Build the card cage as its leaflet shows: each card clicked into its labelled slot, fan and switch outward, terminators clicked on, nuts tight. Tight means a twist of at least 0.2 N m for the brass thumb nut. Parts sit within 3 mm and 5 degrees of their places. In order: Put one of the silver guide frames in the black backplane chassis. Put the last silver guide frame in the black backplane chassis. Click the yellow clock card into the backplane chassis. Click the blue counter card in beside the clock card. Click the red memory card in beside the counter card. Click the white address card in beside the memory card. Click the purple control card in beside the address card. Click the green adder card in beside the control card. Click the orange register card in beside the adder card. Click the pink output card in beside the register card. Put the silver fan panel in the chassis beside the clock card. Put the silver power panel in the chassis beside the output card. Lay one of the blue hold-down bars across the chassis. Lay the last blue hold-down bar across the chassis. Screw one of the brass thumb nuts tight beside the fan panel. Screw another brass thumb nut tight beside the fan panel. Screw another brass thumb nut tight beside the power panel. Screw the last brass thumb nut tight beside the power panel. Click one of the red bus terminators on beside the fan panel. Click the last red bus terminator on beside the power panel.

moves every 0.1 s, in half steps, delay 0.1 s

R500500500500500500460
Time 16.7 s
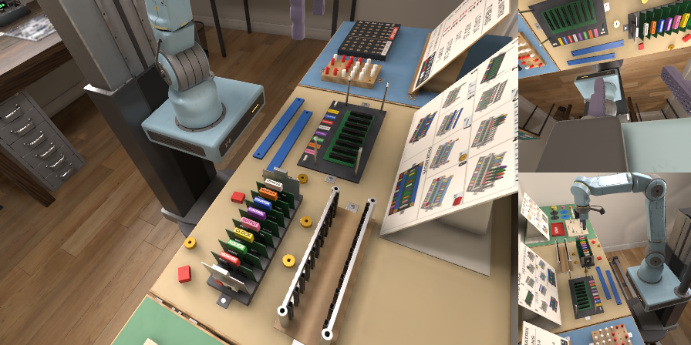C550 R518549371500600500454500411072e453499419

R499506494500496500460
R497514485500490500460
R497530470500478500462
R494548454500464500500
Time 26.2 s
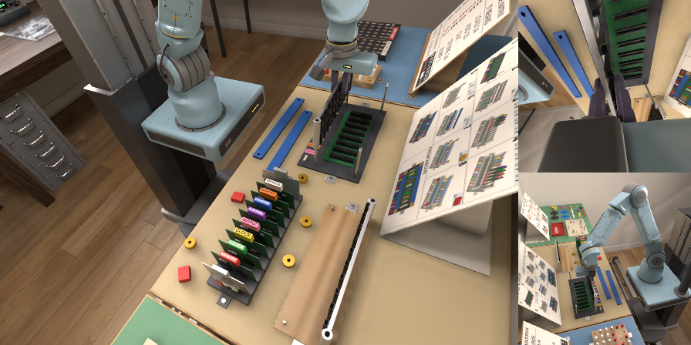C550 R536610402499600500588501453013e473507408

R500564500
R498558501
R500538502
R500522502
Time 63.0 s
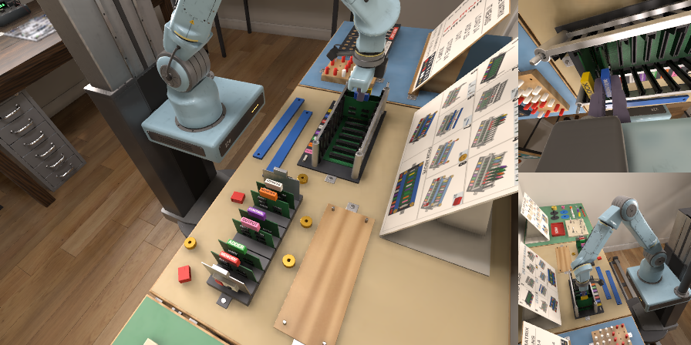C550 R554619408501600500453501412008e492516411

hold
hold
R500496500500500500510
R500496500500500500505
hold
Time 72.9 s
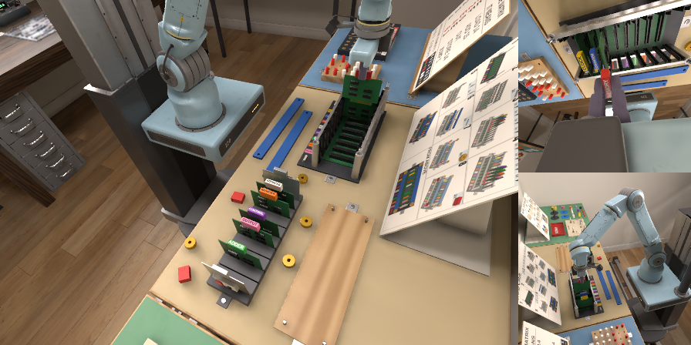C550 R551603403500600501453501412008e483512408

R500570500
R500550500499500498500
R500530500
R498514500500500500500
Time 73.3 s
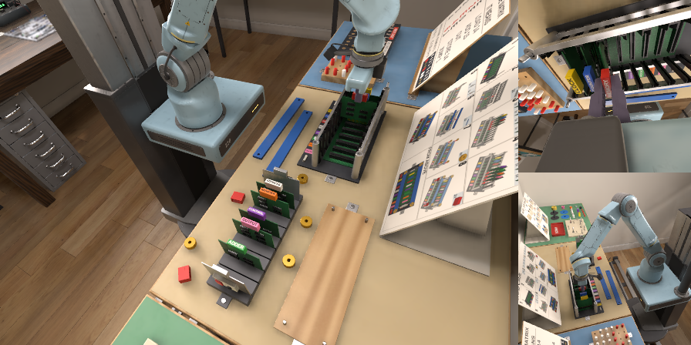C550 R551617403501600500453500412008e488515406

R500504500
hold
hold
R500510500
R500518500
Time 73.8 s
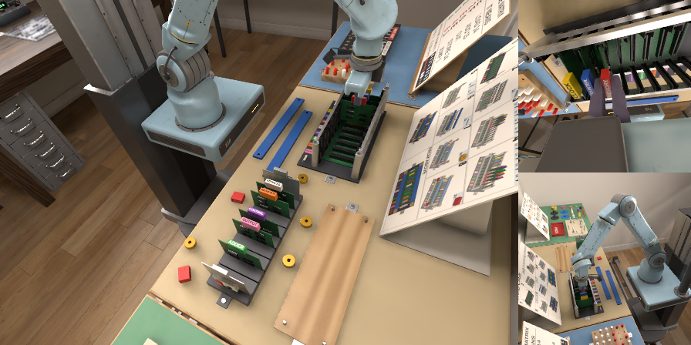C550 R551618403501600500453500412008e488515406

R500522500
R500524500
R500522500
hold
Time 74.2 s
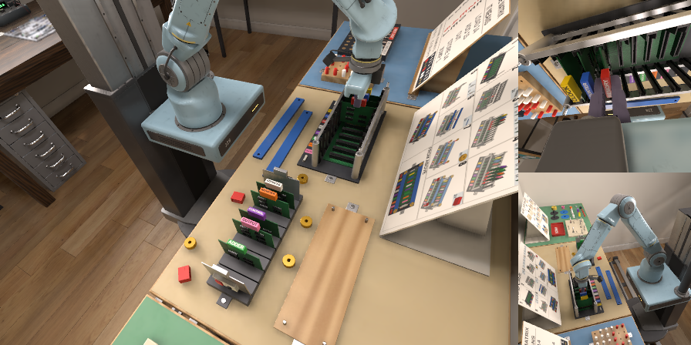C550 R551619403501600500453500412008e489516406

hold
R500516500
R500510500
R500504500
R500498500
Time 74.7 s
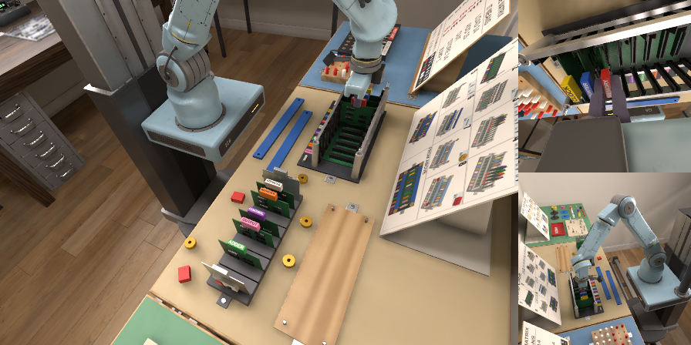C550 R551619403501600500453500412008e489516406

R500496500
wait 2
R500496500500500500510
R500496500500500500505
hold
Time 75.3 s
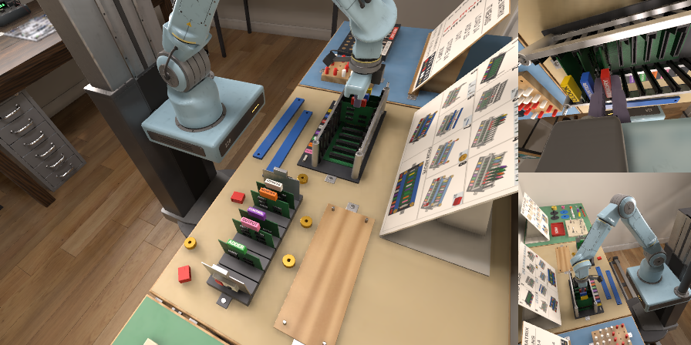C550 R551619402501600500453500412009e489516406

hold
R500496502
R501484502
R498470500
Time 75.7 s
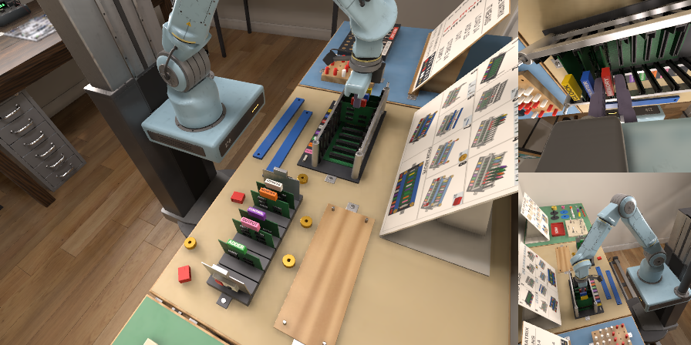C550 R551618403501600500453500412014e488515407

R494460492
R479464477
R459478455
R441492435502500500500
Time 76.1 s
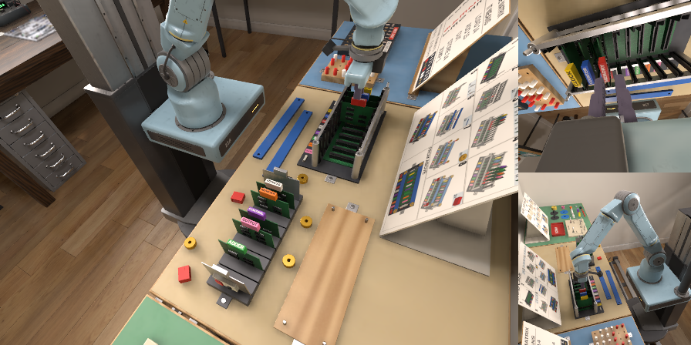C550 R549611401501600500453500412014e483512407

R431498424
R427500419502500499500e447488471
R421500416
R423500416
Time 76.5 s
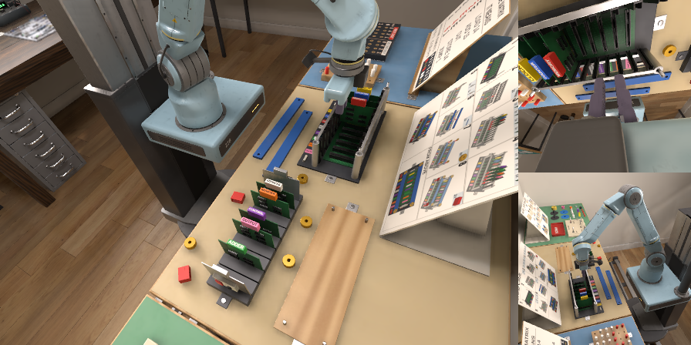C550 R533610383502600502453502412014e470508401

R427500419
R425502417502500500500
R425500417
R423500416
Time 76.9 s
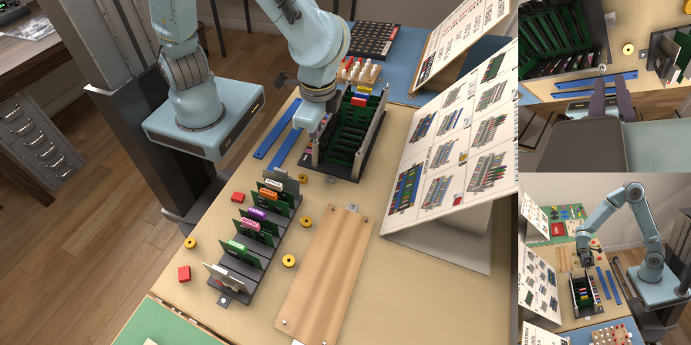C550 R516610365502600503453503412014e461508396

R425500419500500498500
R431504424
R443508437502500500500
R459516455
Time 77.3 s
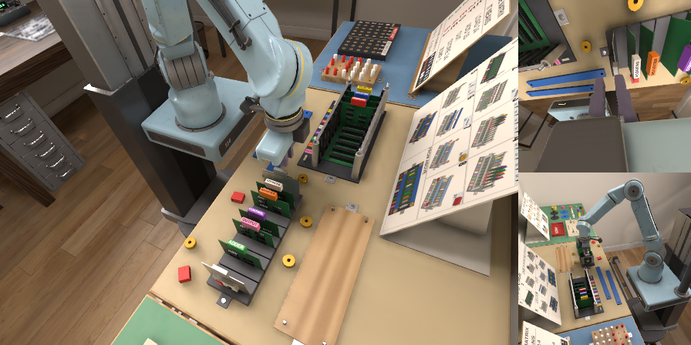C550 R502610349503600504453505412014e455508392

R477524474
R494522492
R498512500
hold
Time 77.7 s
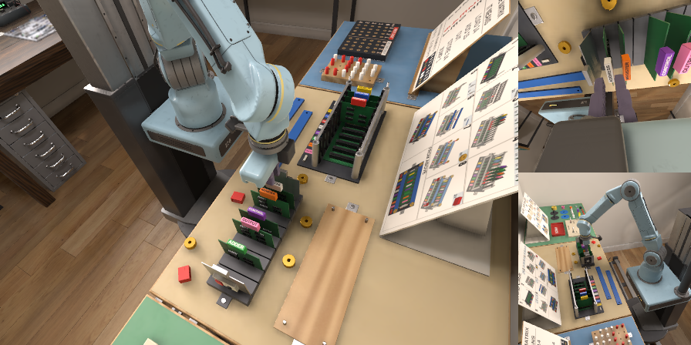C550 R496614343502600505454505412014e454511387

hold
hold
hold
R500506500
R500516500
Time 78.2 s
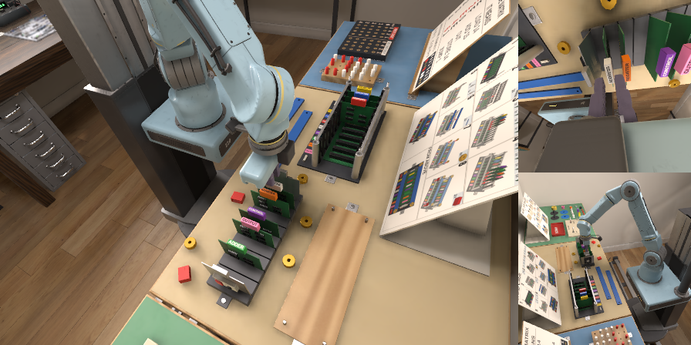C550 R496615343502600504453505412014e454511387

R500524500
R500526500e502510484
R500522500e502510484
R500516498e502506490
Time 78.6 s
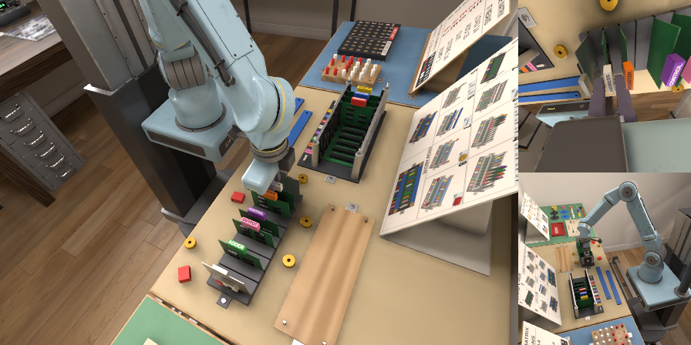C550 R496620343502600504453505412014e454512384

Re503504495
R500504500
hold
hold
R500500500500500502486
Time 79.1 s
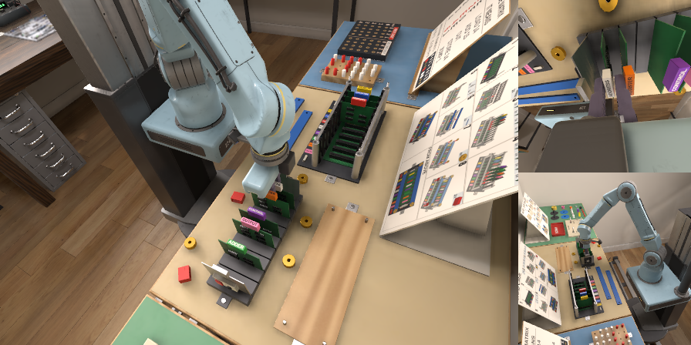C550 R496621343502600504453505412014e455513383

hold
hold
hold
hold
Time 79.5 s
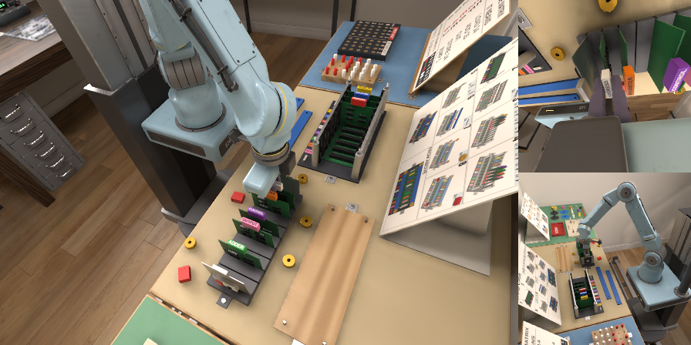C550 R496621343501600504453504412009e455513383

hold
R500496500
R500486500
R500472500
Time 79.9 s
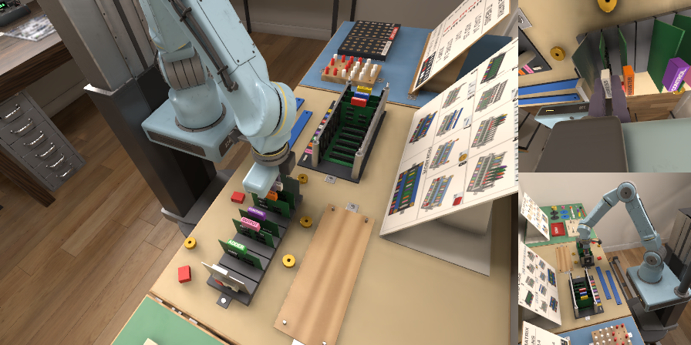C550 R496620343501600504453504412008e455513384

R498452500498500500500
R499434498496500501500
R500422498493500503500
R502420499495500503500
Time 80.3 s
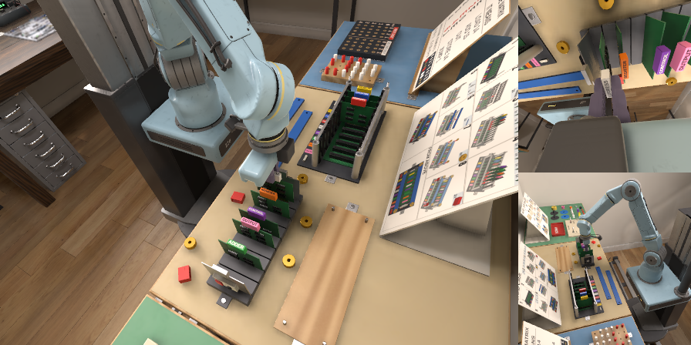C550 R495611343501600502453503412008e453509389

R503422503
R510430511
R528452529
R546476548
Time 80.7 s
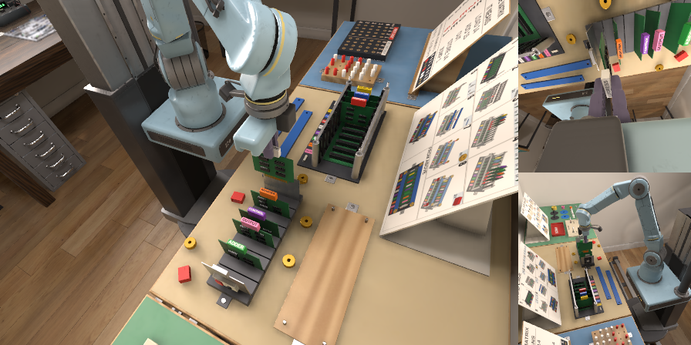C550 R497594344500600500453500412008e451505399

R563492564
R571498574
R576500579
R577500582e522502509
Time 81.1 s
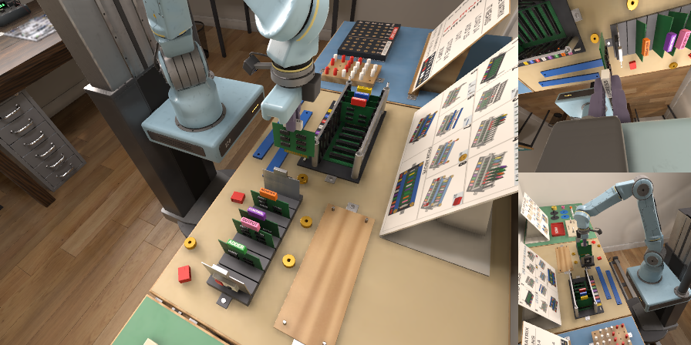C550 R509591356500600500453500412008e455503404

R574500577
R574500577
R576500579
R574500579
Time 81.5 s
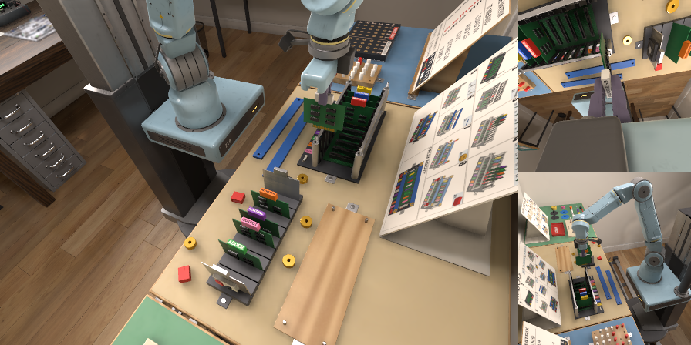C550 R528591376500600500453500412008e463505407

R574502577
R569502572
R556506560
R543512545
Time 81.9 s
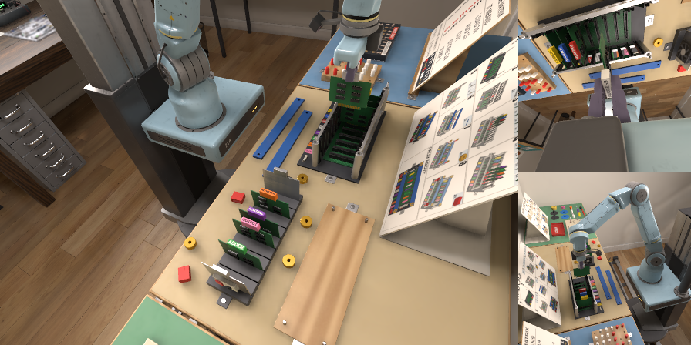C550 R542591391500600500453500412008e470507408

R523518524
R510520511
R500514500
hold
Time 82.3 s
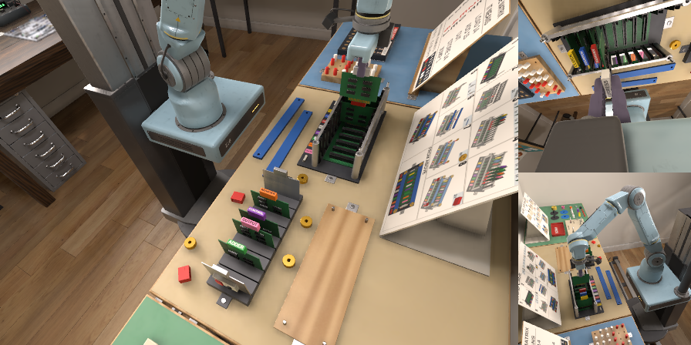C550 R549594397500600500453500412008e476509408

R500500500
hold
hold
hold
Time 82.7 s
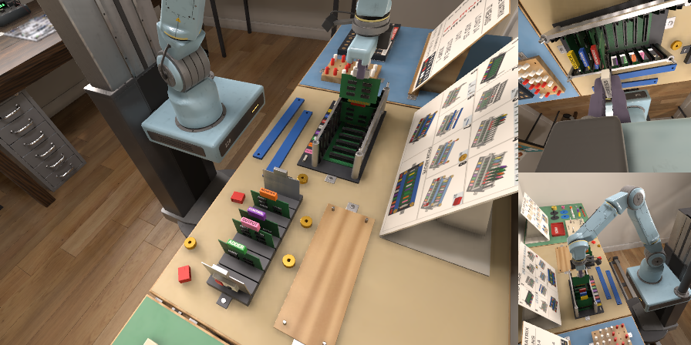C550 R548595397500600500453500412008e476509407

R500514500
R500530500502500500500
R502552500
R500568498
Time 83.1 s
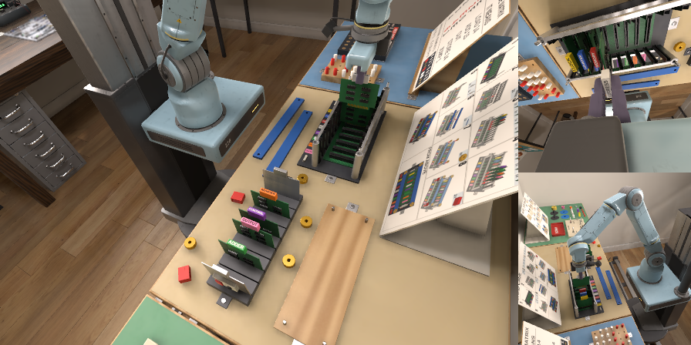C550 R549602397500600501453501412008e479511405

R500574500
R500570500e528524476
R500552500
R498530500
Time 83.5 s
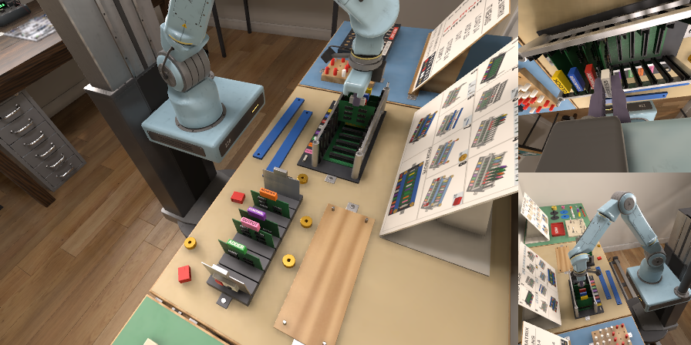C550 R549615397499600501453500412008e484515402

R500512502
hold
hold
R500510500
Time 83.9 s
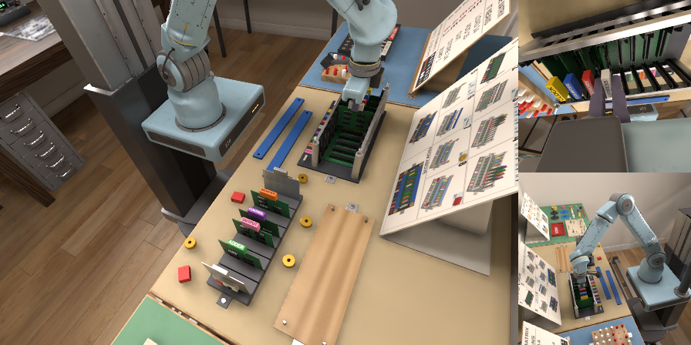C550 R549617397499600500453500412008e486516401

R500516500
R500522500
R500524500
hold
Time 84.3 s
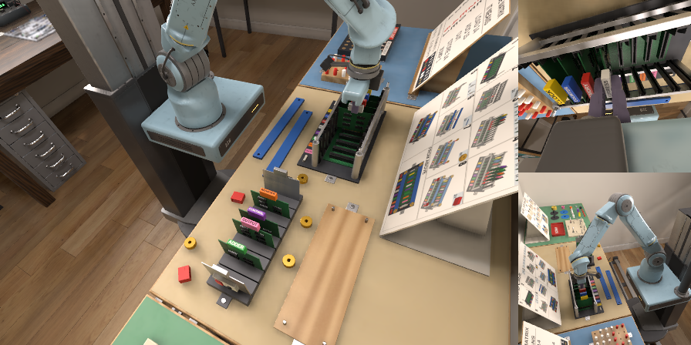C550 R549619397500600500453500412008e486517401

R500522500
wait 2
R500516500
R500510500
R500504500
R500498500
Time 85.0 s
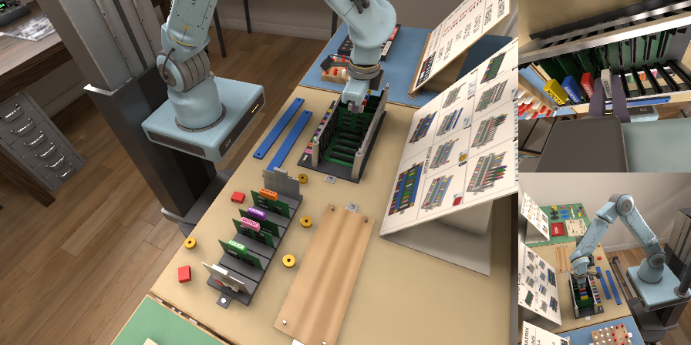C550 R549619397500600500453500412008e486517401

hold
R500496502
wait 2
R500496500502500500510
R500496500502500499505
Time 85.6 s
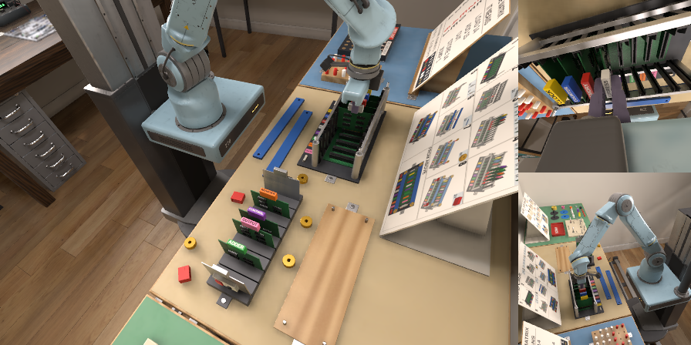C550 R549619397500600500453500412008e486516401

hold
R500500500500500500500
R500496500
R501484502
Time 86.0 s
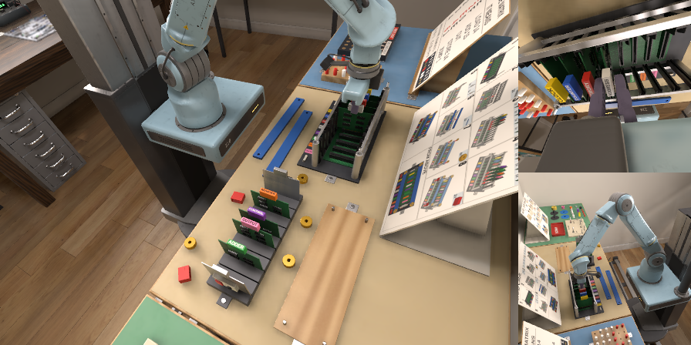C550 R549618397500600501453501412014e485516401

R498470500
R494460492
R479464475
R462480454
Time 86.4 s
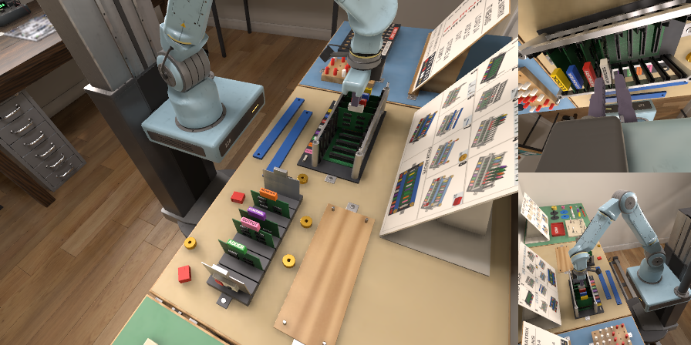C550 R548611396500600501453501412014e482514402

R443492435
R434498423
R427500415
R426500413502500499500
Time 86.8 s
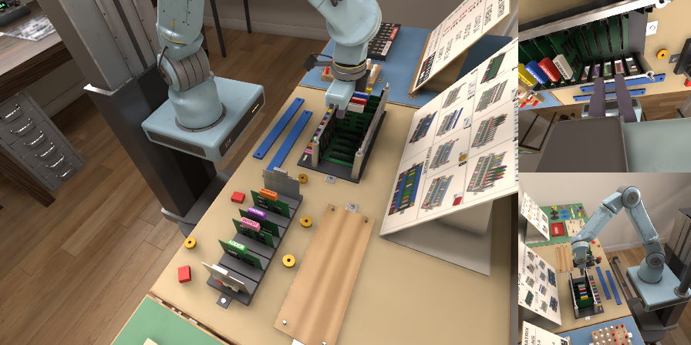C550 R535610381500600501453501412014e473511400

R426500415
R427502415e455498471
R427500415e456500469
R427500415
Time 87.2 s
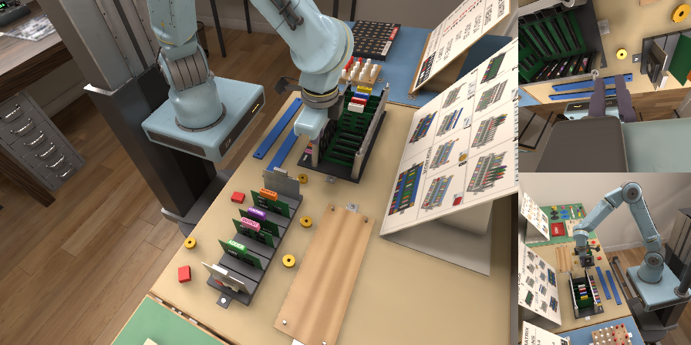C550 R518610362501600502453503412014e463509394

R429500418500500500500
R427500415
R429500416
R427500415500500500500
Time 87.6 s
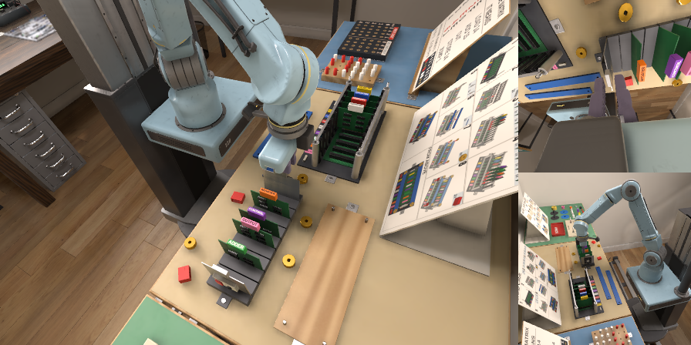C550 R500609341501600503453503412014e453511386

R434504423
R443508435
R460516454500500500500
R481524477
